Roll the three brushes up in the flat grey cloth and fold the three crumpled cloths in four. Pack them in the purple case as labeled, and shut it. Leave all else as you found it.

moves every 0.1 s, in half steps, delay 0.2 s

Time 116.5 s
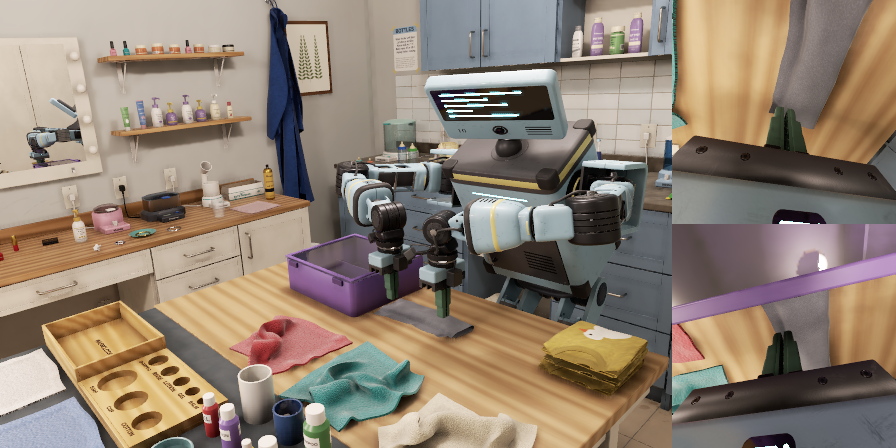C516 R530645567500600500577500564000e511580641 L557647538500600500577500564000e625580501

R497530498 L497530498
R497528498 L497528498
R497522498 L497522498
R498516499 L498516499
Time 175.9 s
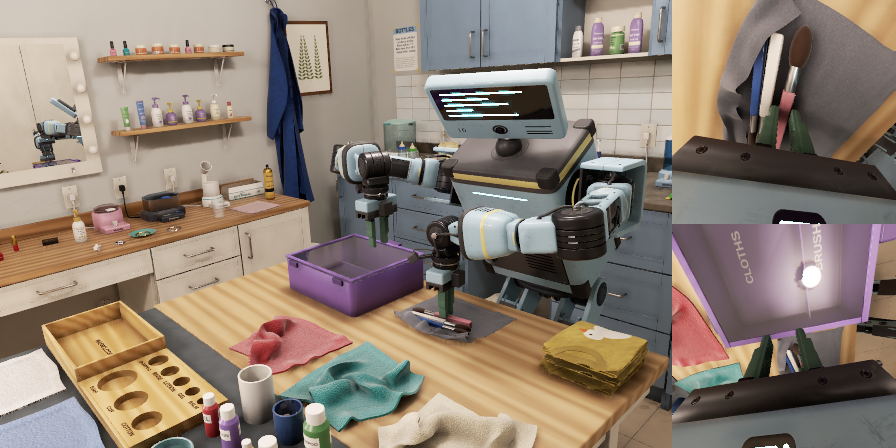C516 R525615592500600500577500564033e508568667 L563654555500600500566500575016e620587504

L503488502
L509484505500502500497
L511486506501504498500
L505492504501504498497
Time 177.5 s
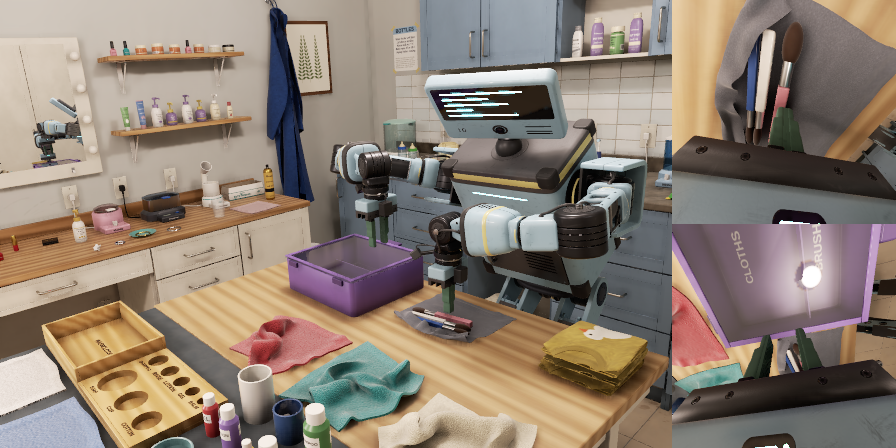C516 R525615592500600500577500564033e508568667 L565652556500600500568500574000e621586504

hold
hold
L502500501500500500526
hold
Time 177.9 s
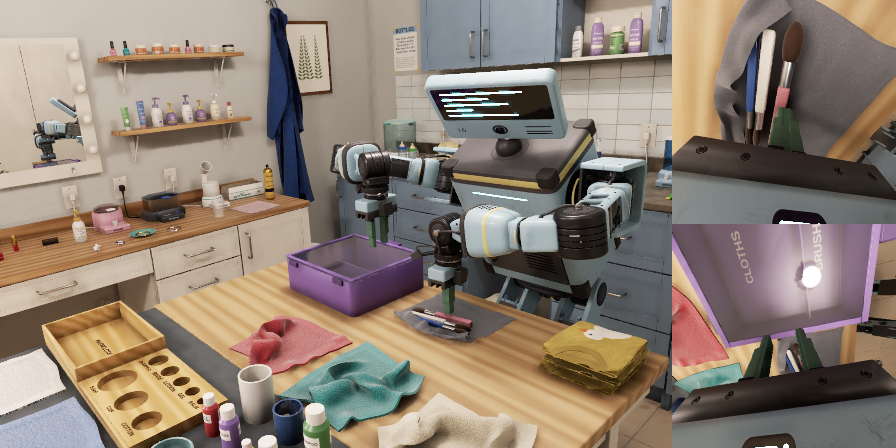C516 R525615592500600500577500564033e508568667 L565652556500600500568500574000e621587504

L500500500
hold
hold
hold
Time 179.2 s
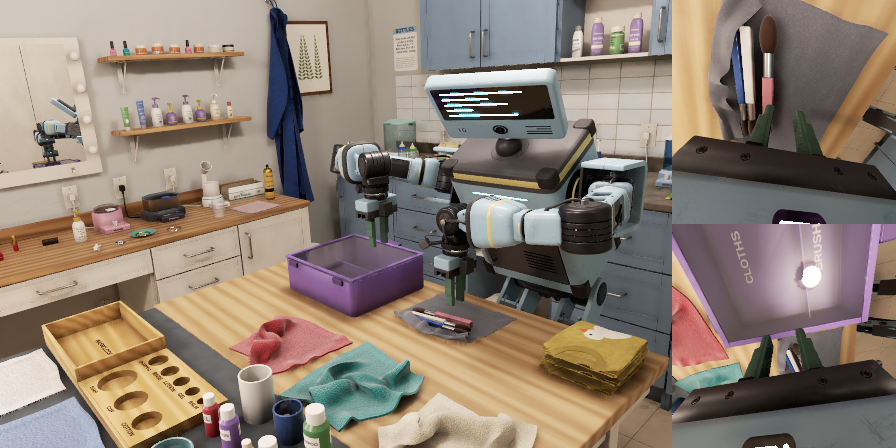C516 R525615592500600500577500564033e508568667 L569647559499600500576501565029e623584502

L465488470500486500500
L471492475500488500500
L479494481500490500500e494492505
hold
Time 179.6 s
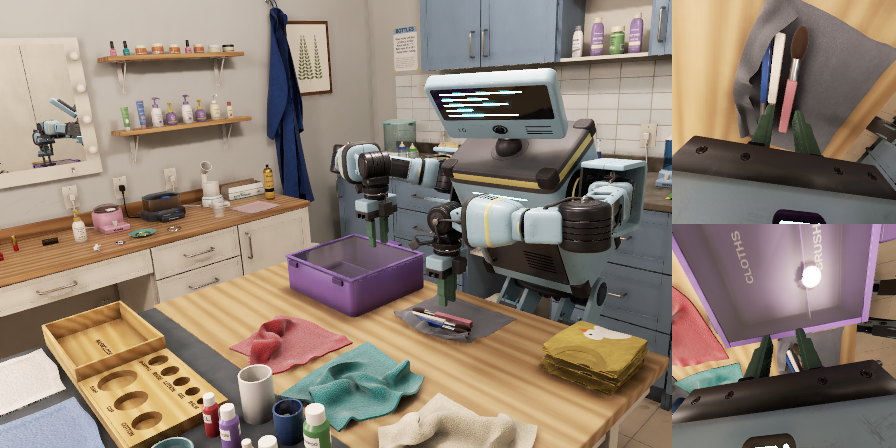C516 R525615592500600500577500564033e508568667 L562644552500600500569500572026e622583503

L497498498
hold
hold
L503506502
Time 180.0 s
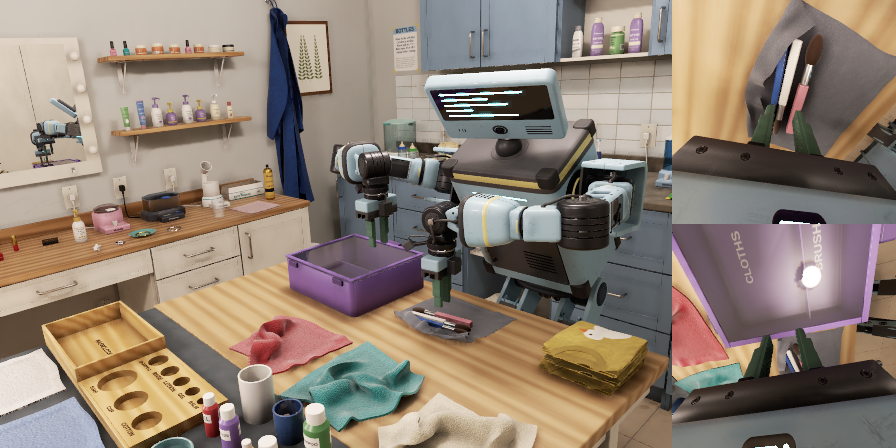C516 R525615592500600500577500564033e508568667 L560643550500600500566500575026e622582503

L507512508497500500497
L511518516
L513522520
L512526517
L510526513
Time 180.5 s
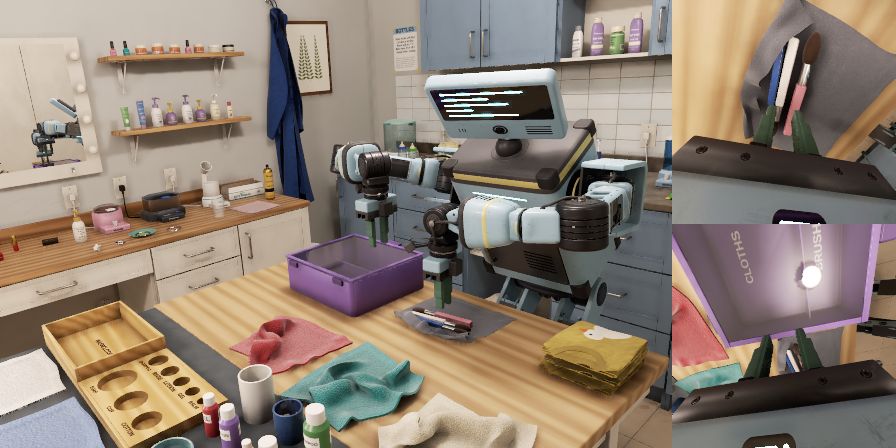C516 R525615592500600500577500564033e508568667 L561645552500600499566501575023e621583504

L508524509
L505518504
L502510501
hold
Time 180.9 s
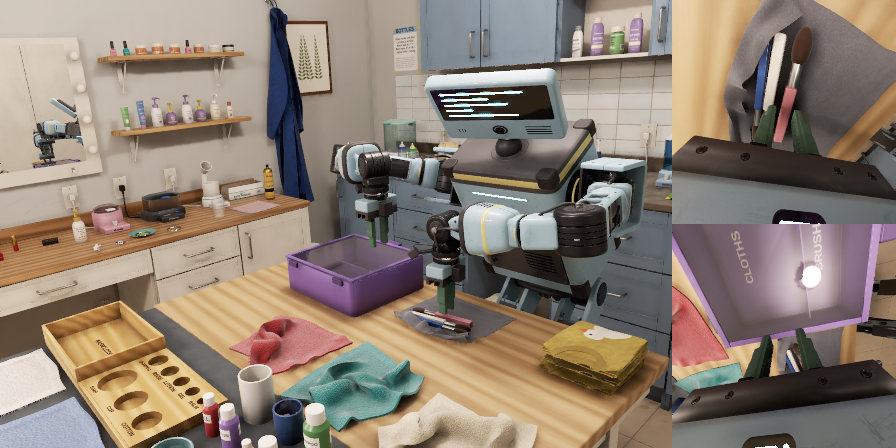C516 R525615592500600500577500564033e508568667 L563651555500600499566501575023e621587504

hold
hold
L500502500
L498504499
L498506499
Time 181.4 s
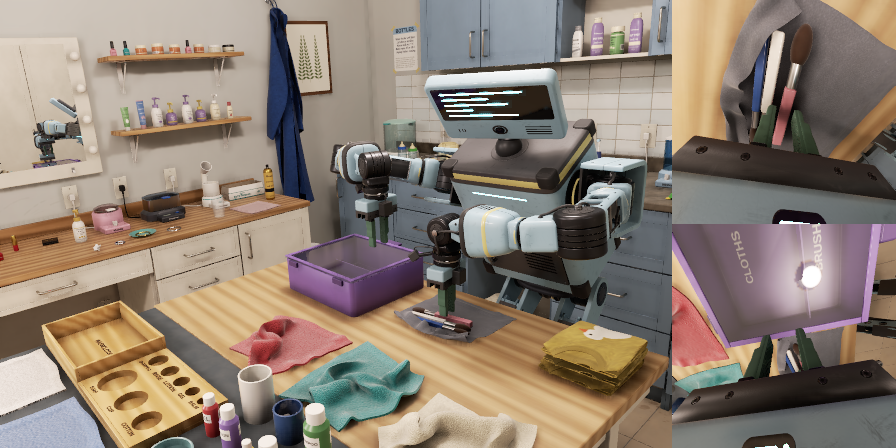C516 R525615592500600500577500564033e508568667 L564652555500600499566501575023e621587504

L500508500
L500508500
L500506500
L500506500
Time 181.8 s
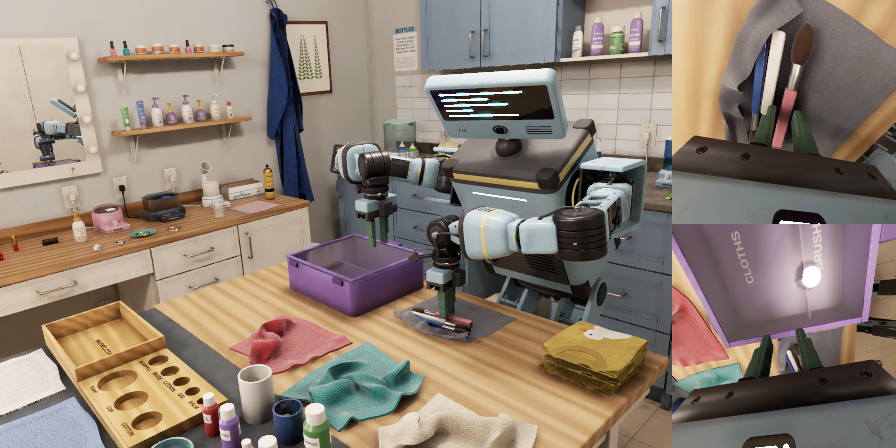C516 R525615592500600500577500564033e508568667 L563654555500600499566501575023e621588504

L500508500
L500500500
hold
hold
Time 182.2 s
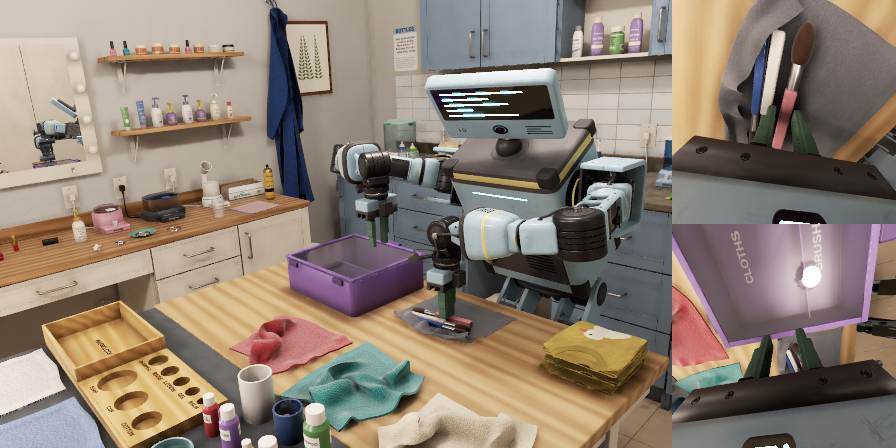C516 R525615592500600500577500564033e508568667 L563654555500600499566501575023e621588504

hold
hold
hold
L502500501
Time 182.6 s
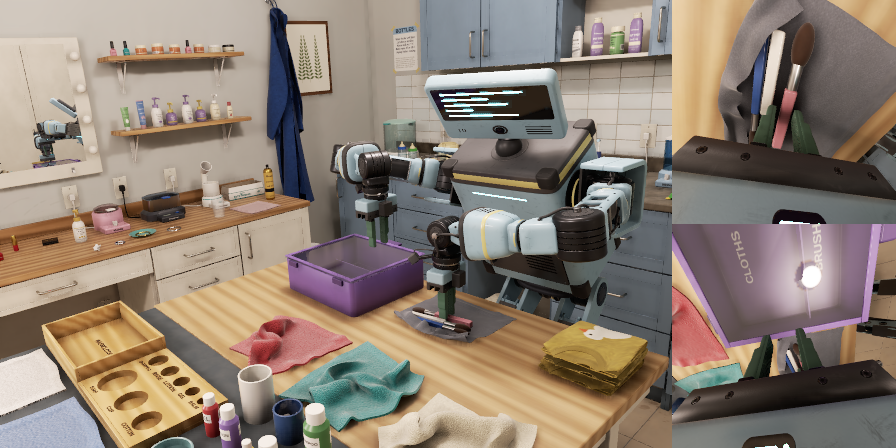C516 R525615592500600500577500564033e508568667 L563654555500600499566501575023e621588504

L503500502
L505500504
L503500502
L502500504
L502500504
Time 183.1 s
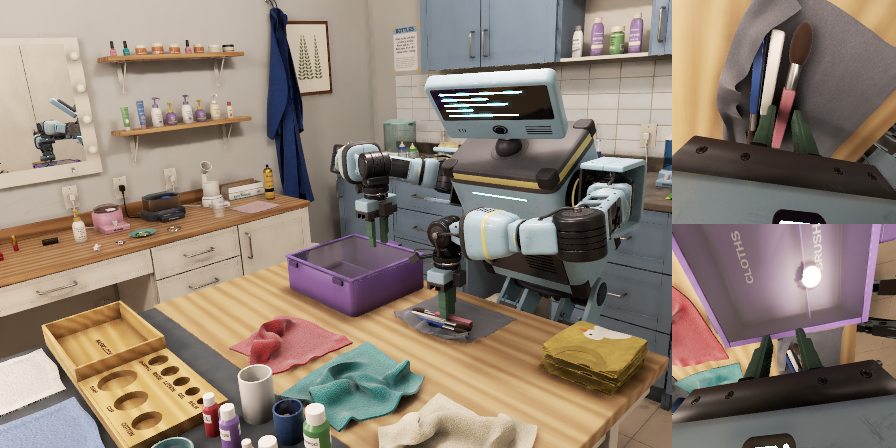C516 R525615592500600500577500564033e508568667 L564654555500600499566501575023e621588504

hold
hold
hold
hold
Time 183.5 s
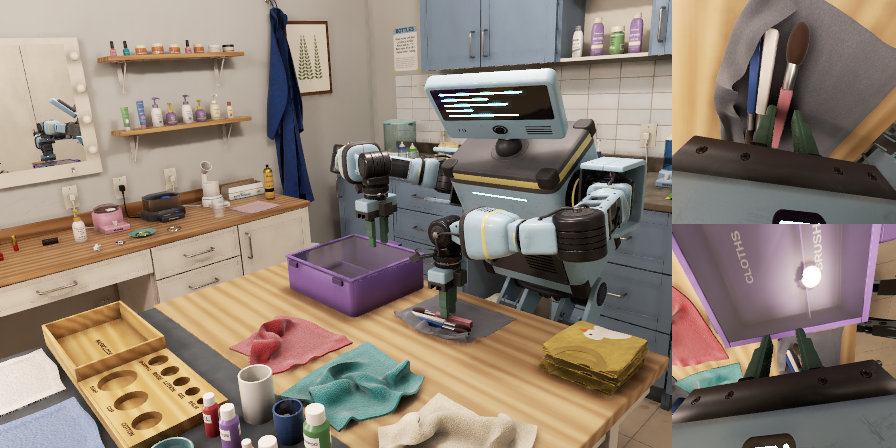C516 R525615592500600500577500564033e508568667 L564654556500600499566501575023e621588504

L500504500
L500506500
L500508500
L500508500
L500508500
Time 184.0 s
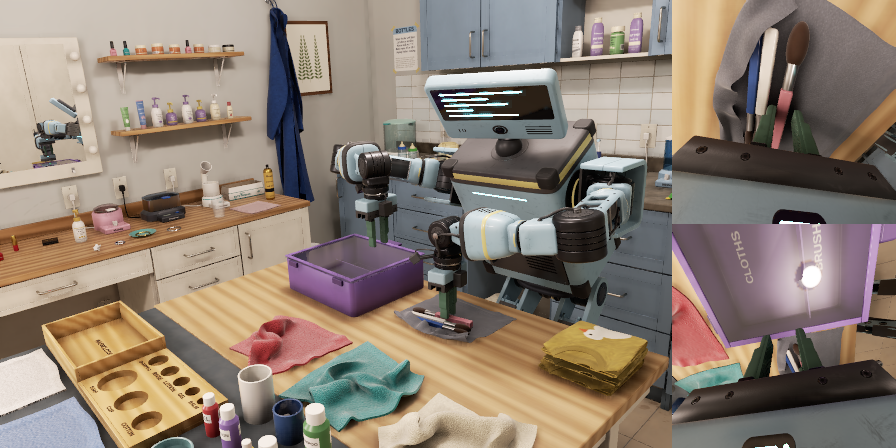C516 R525615592500600500577500564033e508568667 L564654556500600499566501575023e621588504

L500506500
L500506500
hold
L500502500
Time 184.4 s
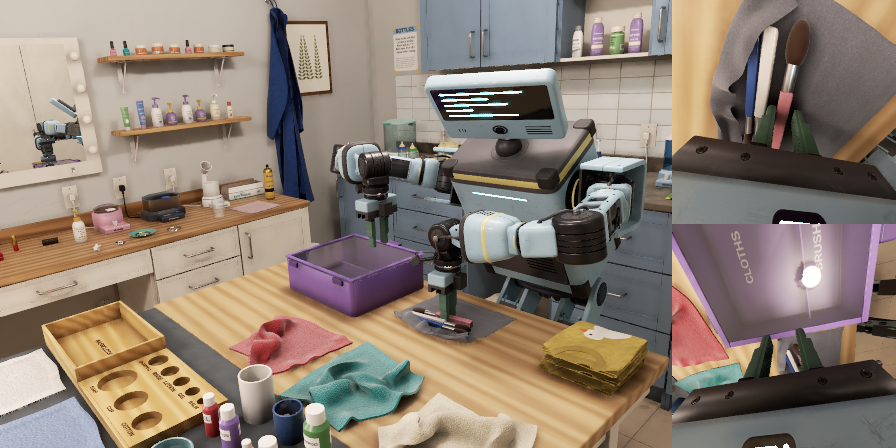C516 R525615592500600500577500564033e508568667 L564656556500600499566501575023e621589504

hold
hold
L500500500500500500496
hold
L500500500500500500496
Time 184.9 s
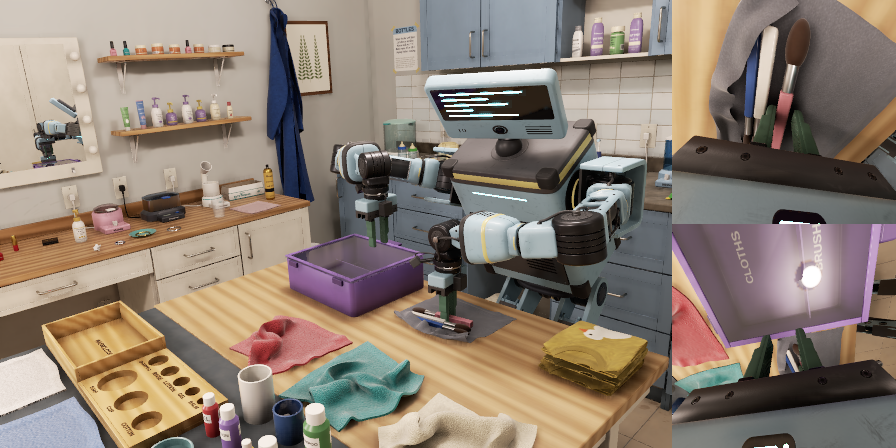C516 R525615592500600500577500564033e508568667 L564657556500600499566501575023e620590504

hold
L500500500500500500496
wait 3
L503496502
L506492505
L509490507503504500500
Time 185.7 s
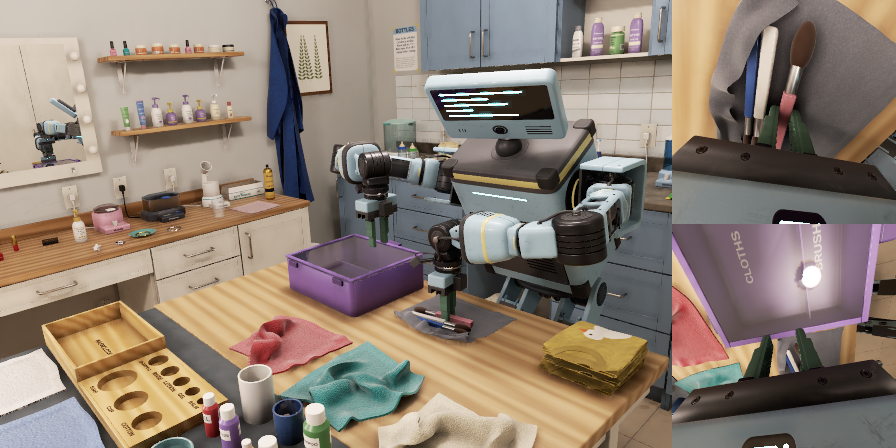C516 R525615592500600500577500564033e508568667 L564657556500600499566501575016e620590504

L513490510503508500500
L515494509500510500500
L517498508500512500500
L518500509500512500500
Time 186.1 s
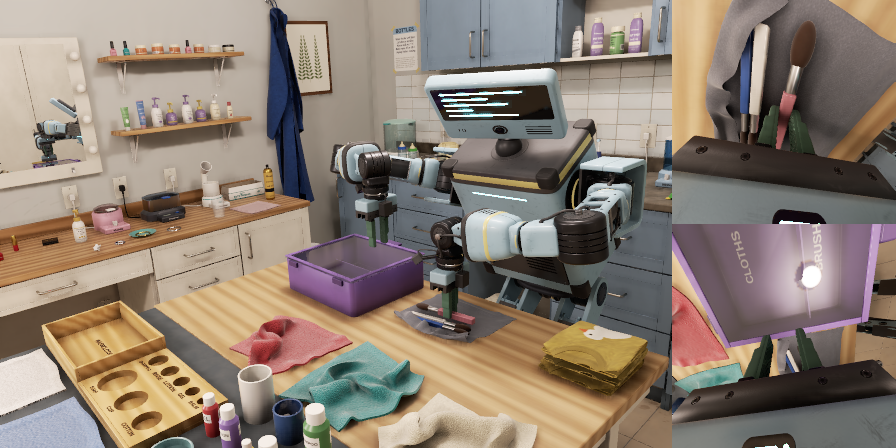C516 R525615592500600500577500564033e508568667 L566655557500600500568500573016e621589503

L517500511500512500500
L515500509500514500500
L515502507500512500500
L511506506500508500500
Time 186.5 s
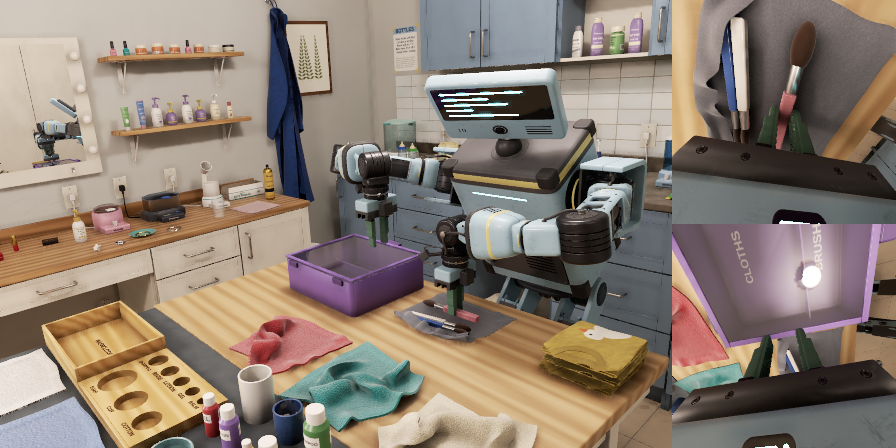C516 R525615592500600500577500564033e508568667 L570654559500600500574500567016e622589503

L505508504
hold
L500502500
hold
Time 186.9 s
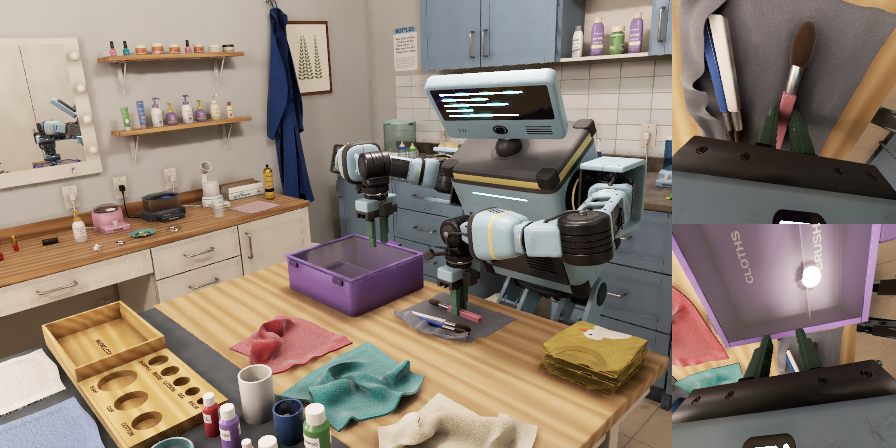C516 R525615592500600500577500564033e508568667 L572655560500600500579500562016e623589502

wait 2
L500502500
L500504500
L500504500
L500504500
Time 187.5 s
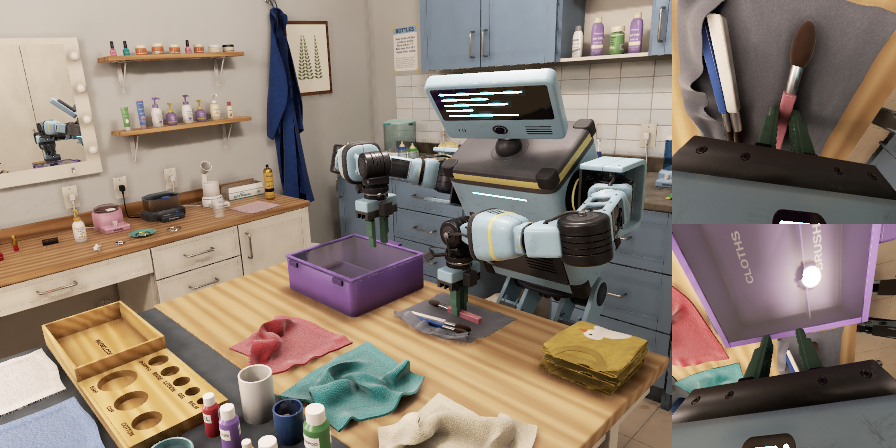C516 R525615592500600500577500564033e508568667 L572656560500600500578500562016e623590502

L500504500
L500500500
hold
hold
hold
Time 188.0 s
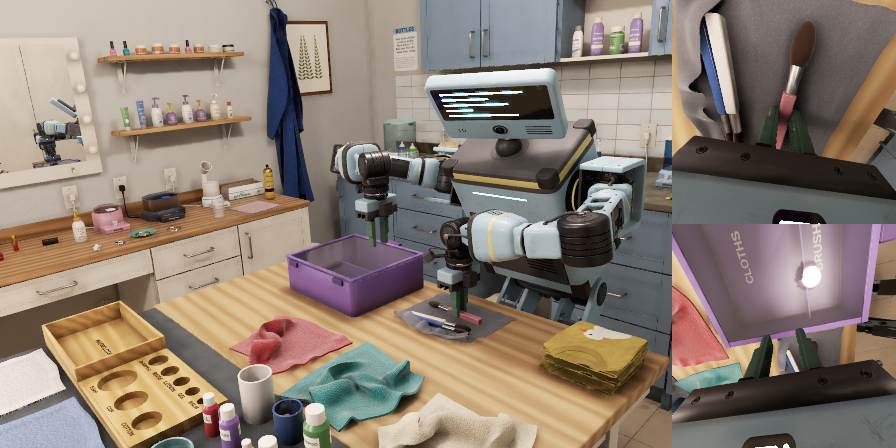C516 R525615592500600500577500564033e508568667 L572657560500600500578500562016e623590502

hold
hold
L500500500500500500510
hold
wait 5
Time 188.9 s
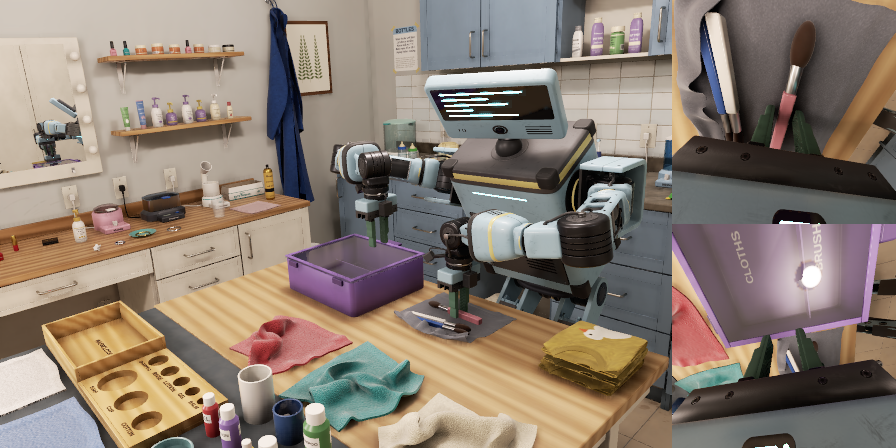C516 R525615592500600500577500564033e508568667 L572657560500600500578500562026e623590502

hold
L500490500
L500480500500500500503
L498468499
L497462498
L489466491500496500500
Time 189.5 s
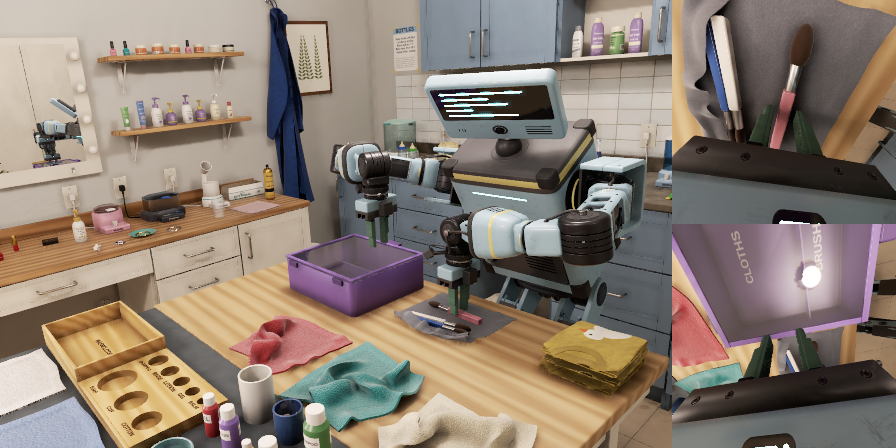C516 R525615592500600500577500564033e508568667 L572654560500600500578500562029e623589502

L481476485500492500497
L473488479501488498500
L465496473500486500500
L462500471500484500500
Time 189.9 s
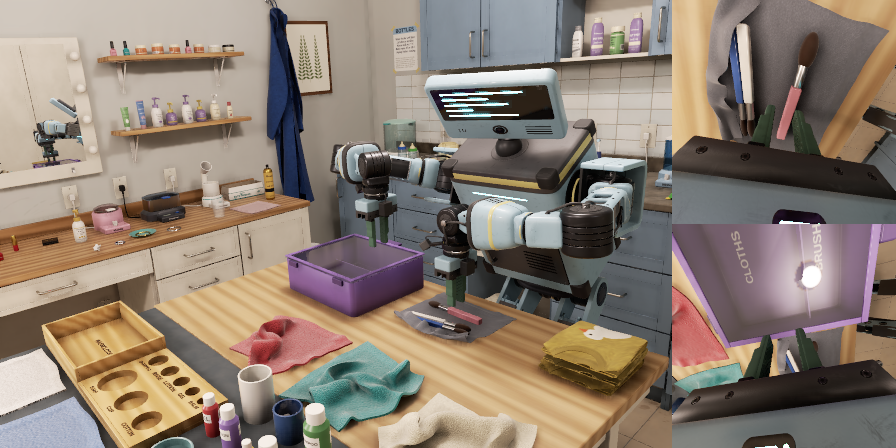C516 R525615592500600500577500564033e508568667 L569647558500600500576500565026e623586502

L464500472500486500500
L472500478500488500500
L479500484500490500500
L489500491
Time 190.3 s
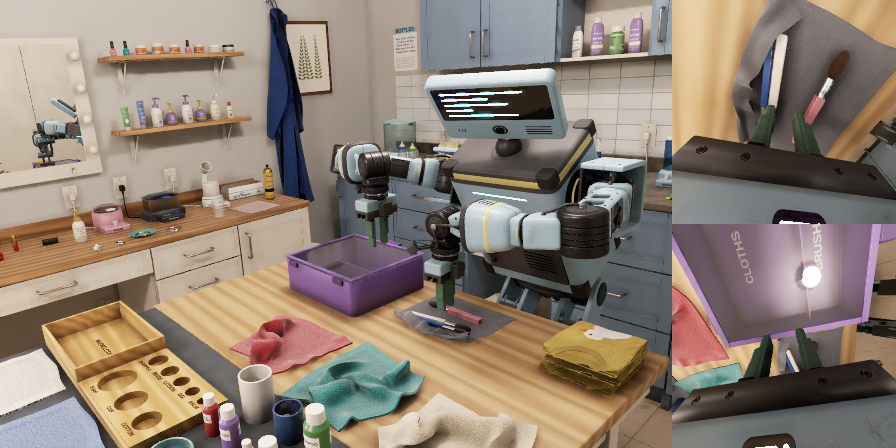C516 R525615592500600500577500564033e508568667 L562647552500600501569499573026e622586503

hold
hold
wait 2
L498510503e494496505
L494522505
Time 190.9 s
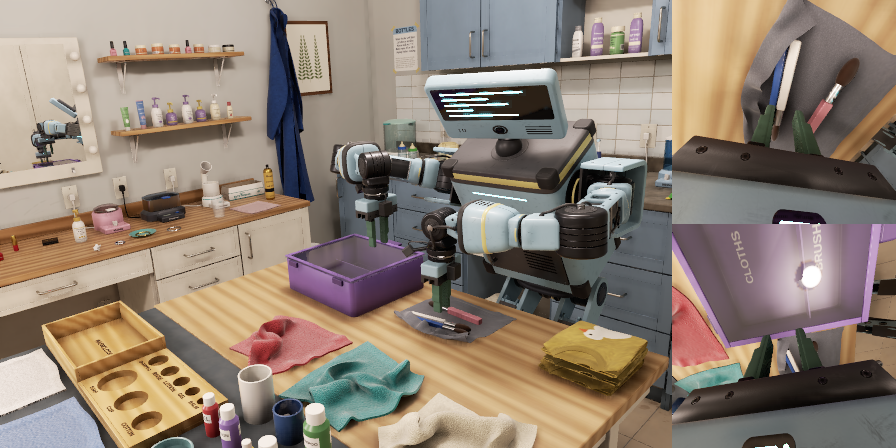C516 R525615592500600500577500564033e508568667 L560647551500600501566499575026e621586504

L492526507499500502500
L494524505
L496514502
hold
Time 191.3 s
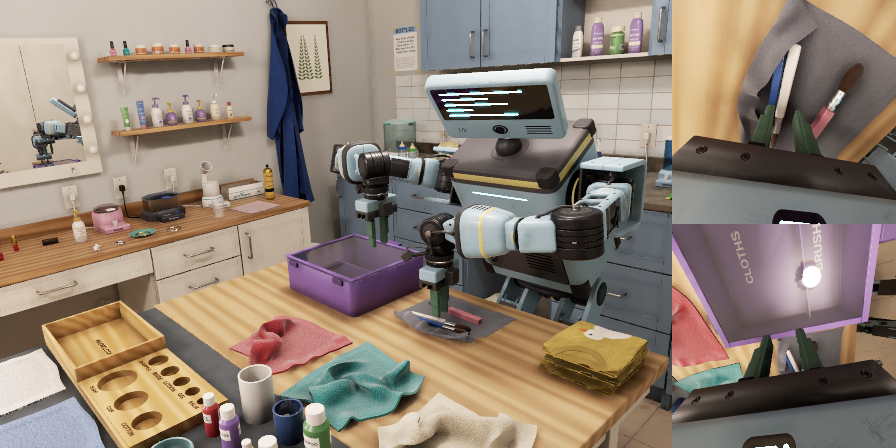C516 R525615592500600500577500564033e508568667 L558651552500600500566500575026e620587504

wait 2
L500500500
L500502500
L500504500
L500504500
hold
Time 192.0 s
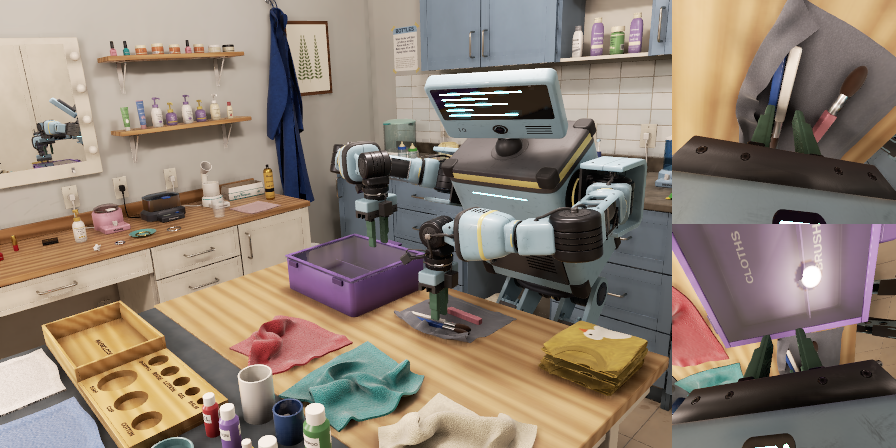C516 R525615592500600500577500564033e508568667 L558653552500600500566500575026e619588505

L500504500
hold
L500504500
L500504500
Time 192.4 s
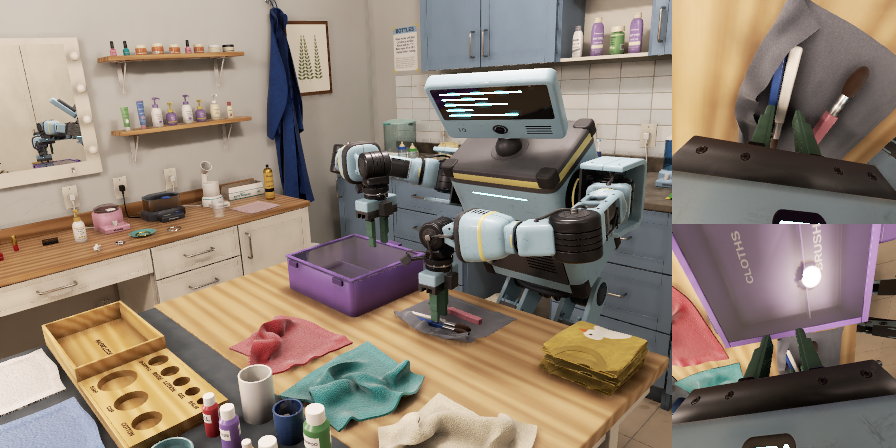C516 R525615592500600500577500564033e508568667 L558654552500600500566500575026e619589505

L500504500
L500504500
hold
L500504500
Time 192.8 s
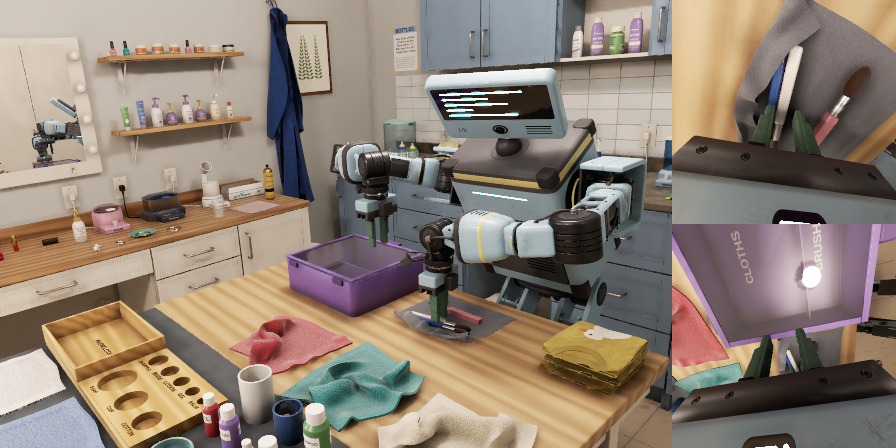C516 R525615592500600500577500564033e508568667 L558654552500600500566500575026e619589505

hold
L500504500
L500500500500500500497
hold
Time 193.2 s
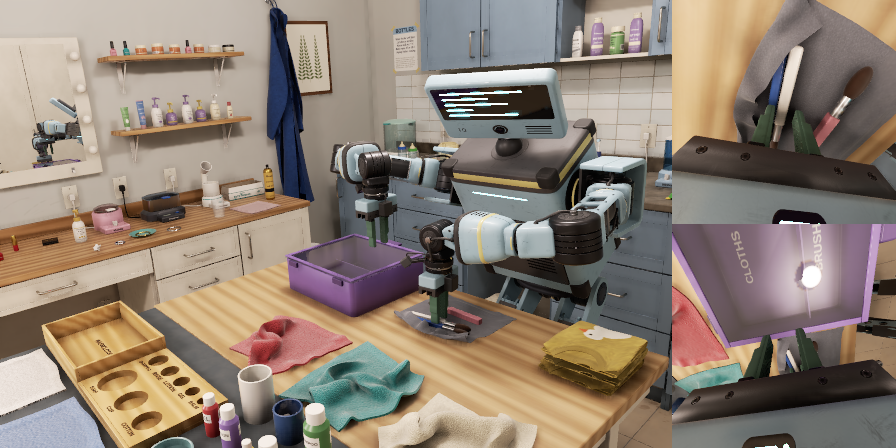C516 R525615592500600500577500564033e508568667 L558655552500600500566500575026e619590505

hold
hold
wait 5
L502500504
L504500505
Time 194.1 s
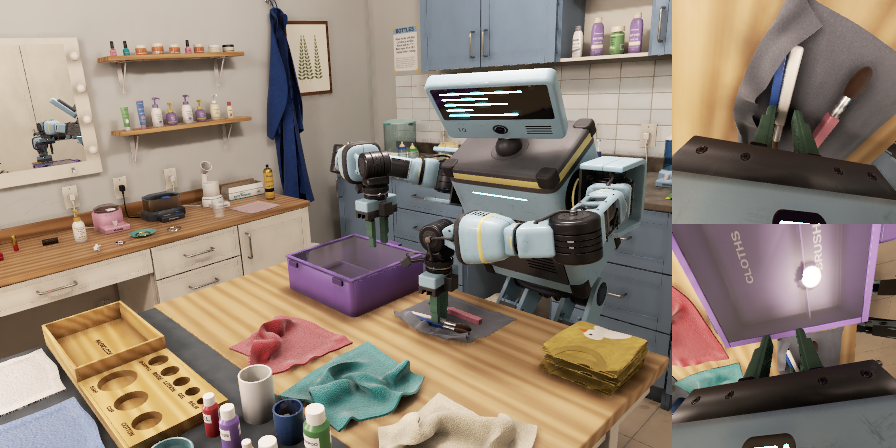C516 R525615592500600500577500564033e508568667 L558655552500600500566500575023e619590505

L505500506
L505500506
L505500506
L505500506
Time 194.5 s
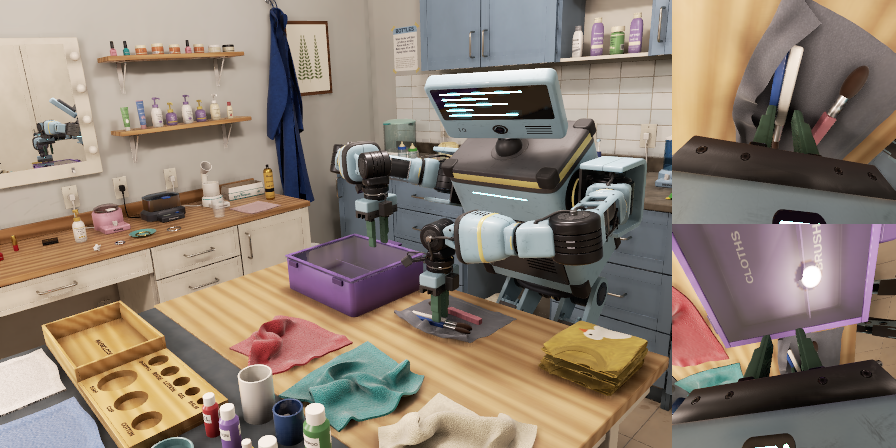C516 R525615592500600500577500564033e508568667 L559655553499600500566500575023e619590505

L505500506
L505500506
L506500505
L506500505
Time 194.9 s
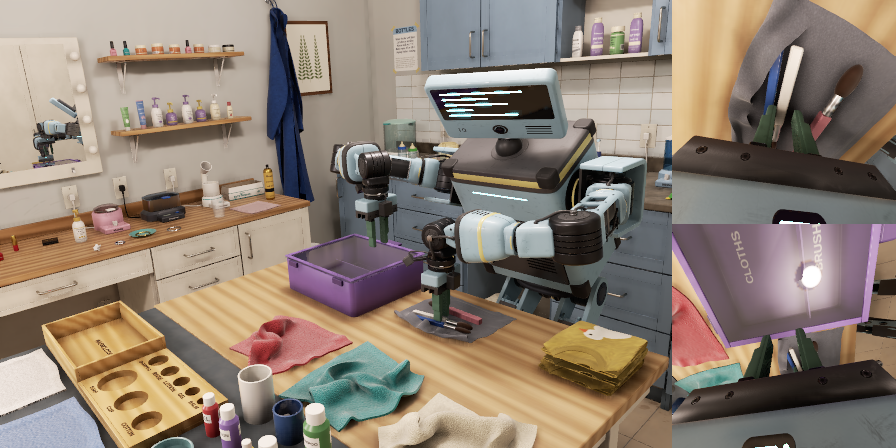C516 R525615592500600500577500564033e508568667 L560655554499600500566500575023e619590505

L505500506
L505500506
hold
hold
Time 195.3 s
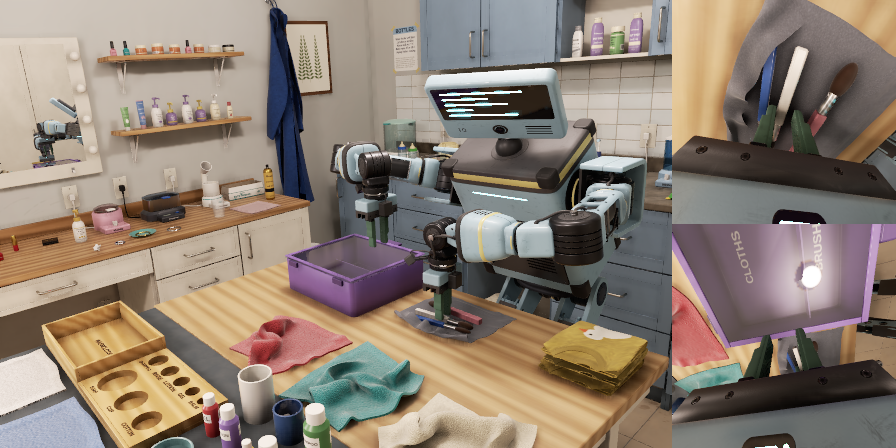C516 R525615592500600500577500564033e508568667 L561655556500600500566500575023e619590505

hold
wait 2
L500498500
hold
hold
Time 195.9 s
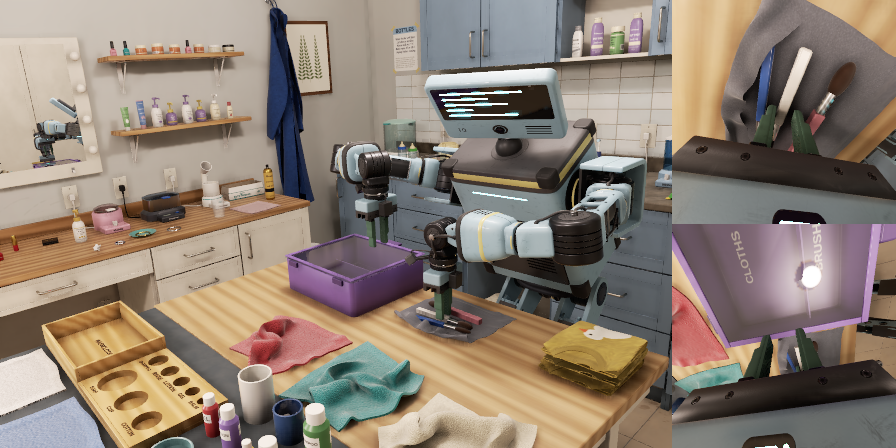C516 R525615592500600500577500564033e508568667 L561655556500600500566500575023e619590505

hold
L502500501498504499500
L505500504498506499500
L505500506500506500500
L505500506500506500500
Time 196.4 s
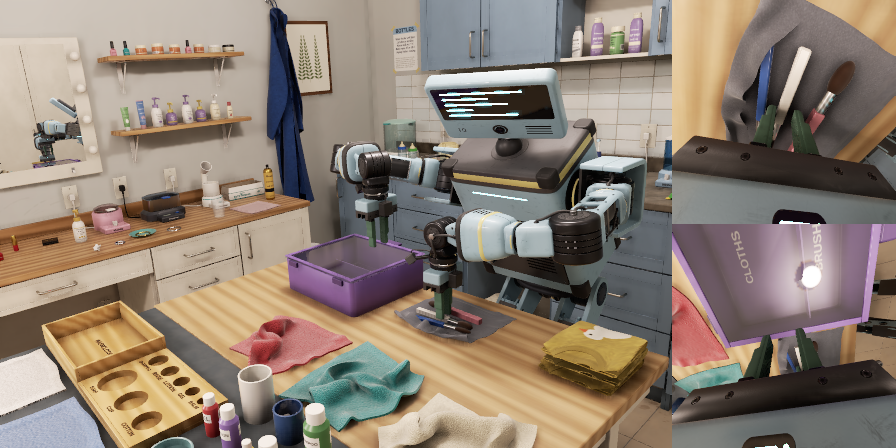C516 R525615592500600500577500564033e508568667 L562654556500600499567500574023e619590505

hold
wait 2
L500502500
L500504500
L500506500
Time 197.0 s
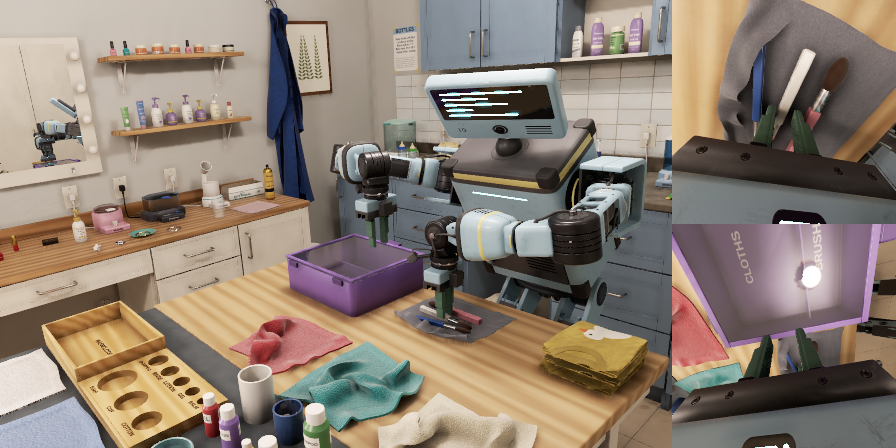C516 R525615592500600500577500564033e508568667 L563654557500600499570500572023e619590505

hold
L500504500
hold
hold
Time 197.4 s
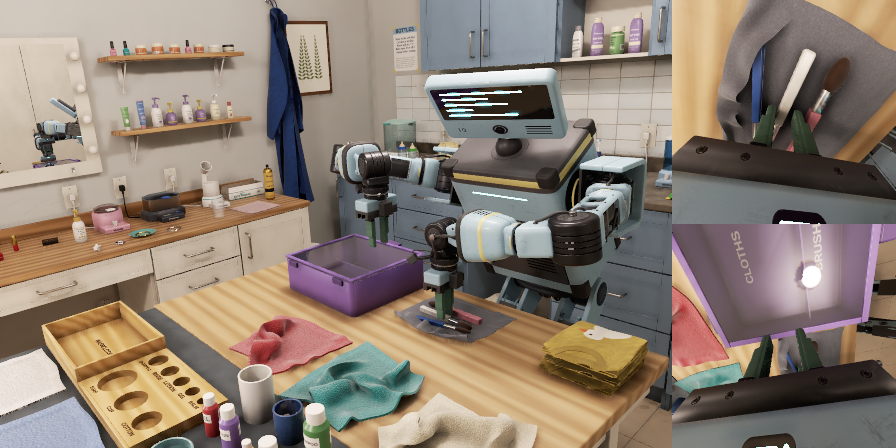C516 R525615592500600500577500564033e508568667 L563655557500600499570500572023e619590505

hold
L500498500500500500496
hold
L500500500500500500496
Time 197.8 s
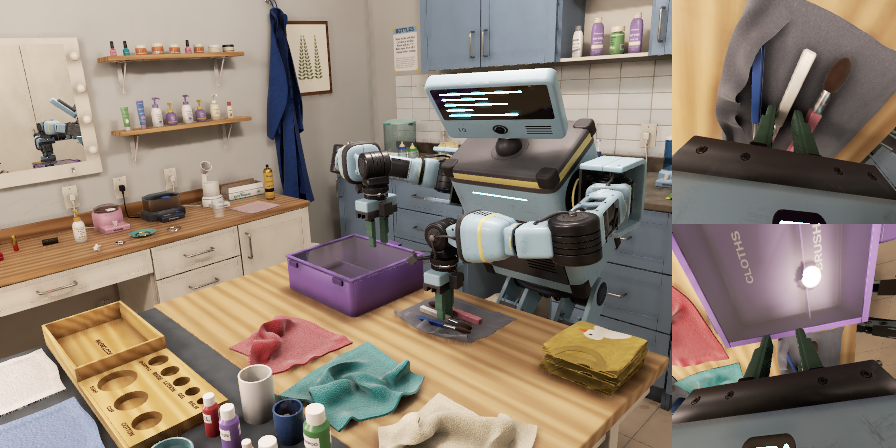C516 R525615592500600500577500564033e508568667 L563656557500600499570500572020e619590505

hold
L500500500500500500496
hold
L500500500500500500496
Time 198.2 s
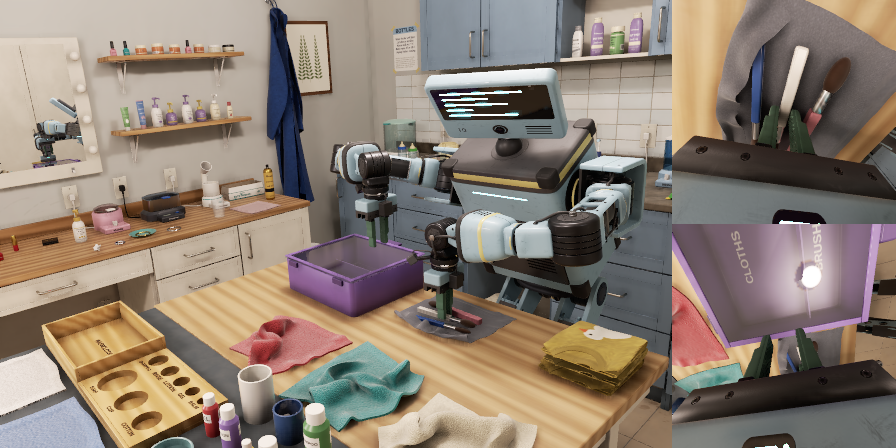C516 R525615592500600500577500564033e508568667 L563656557500600499570500572014e619590505

hold
L500500500500500500496
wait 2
L501496498
L503492500
L504488501
L506486502501502498500
L507486501503504500500
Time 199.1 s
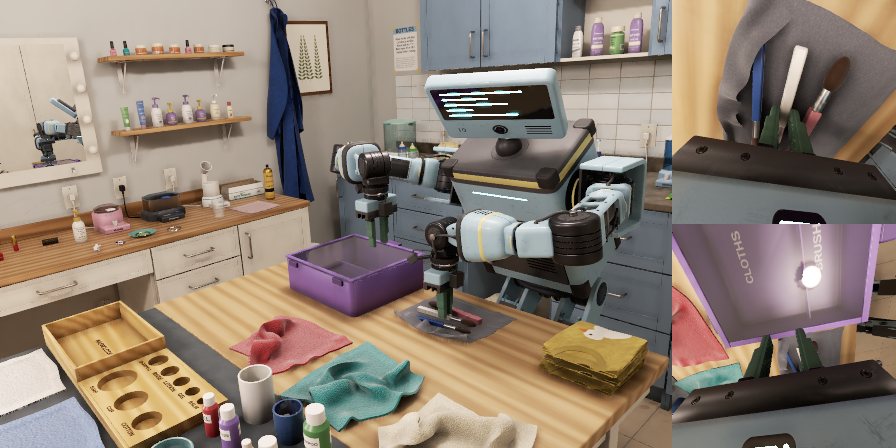C516 R525615592500600500577500564033e508568667 L563655557500600499570500572014e619590505

L510490500502506501500
L513496500500508500500
L514498498498510499500
L514498498500510500500
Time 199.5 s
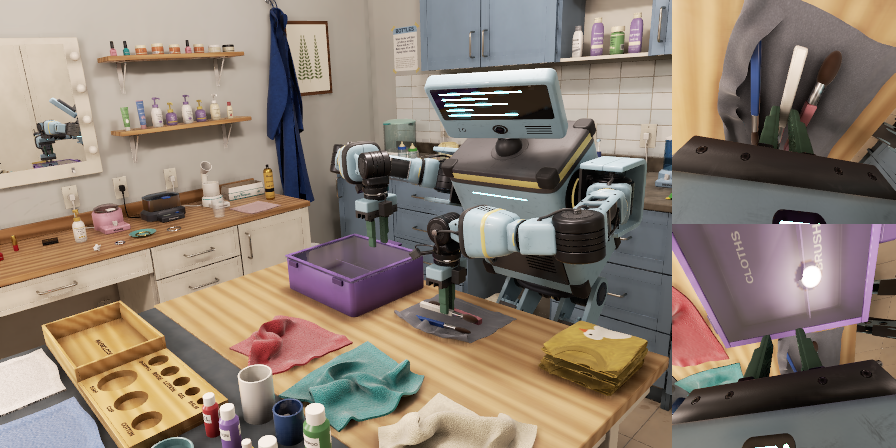C516 R525615592500600500577500564033e508568667 L564652557500600500572500570014e621589504

L514498501500510500500
L513500500500508500500
L508500499500506500500
hold
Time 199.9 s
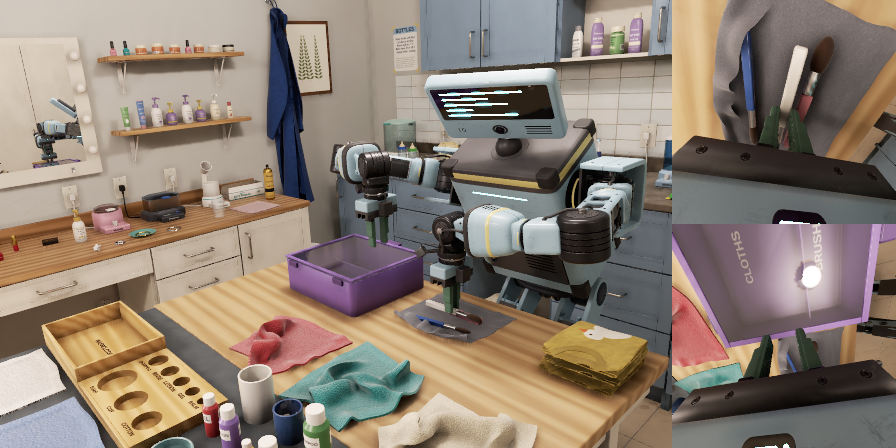C516 R525615592500600500577500564033e508568667 L568652557500600500577500564014e622588503

hold
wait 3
L503502500
hold
L503504500
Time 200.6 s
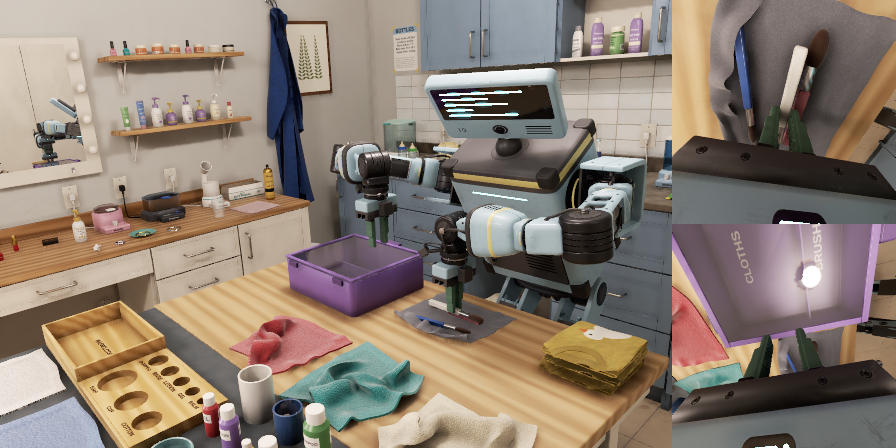C516 R525615592500600500577500564033e508568667 L569652557500600500578500562014e623589502

L503504500
L503502500
hold
hold
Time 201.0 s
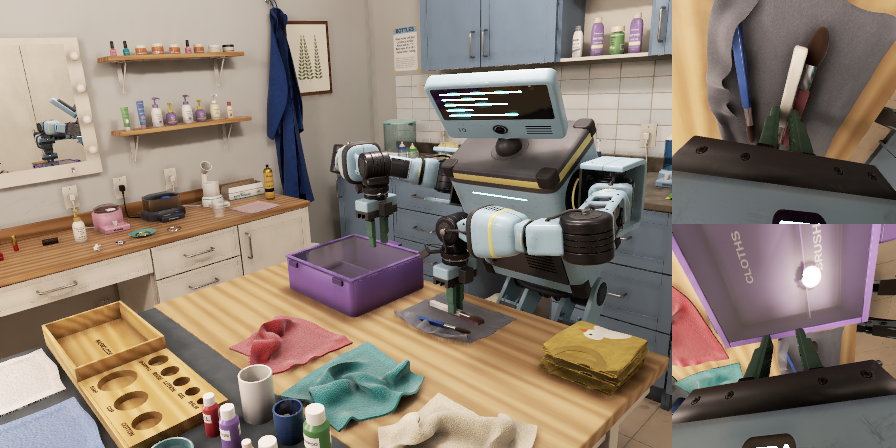C516 R525615592500600500577500564033e508568667 L569652557500600500578500562014e623589502

L500500500
L500502500
hold
L500504500
hold
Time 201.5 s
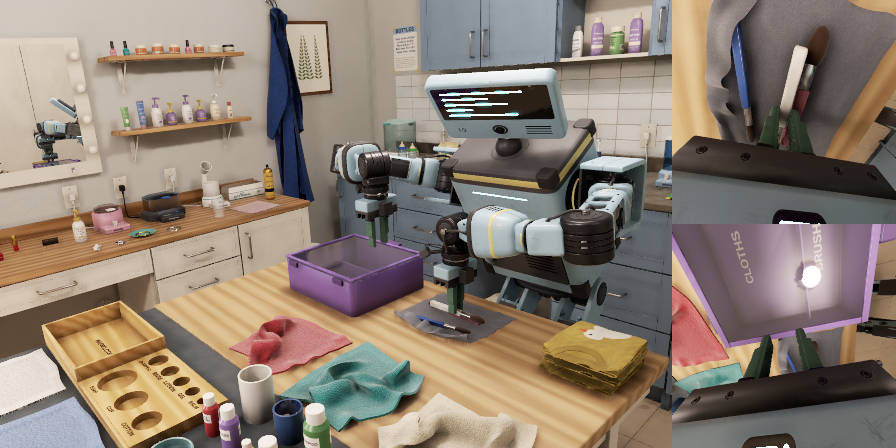C516 R525615592500600500577500564033e508568667 L569652557500600500578500562014e624589502

L500504500
hold
L500502500
L500502500
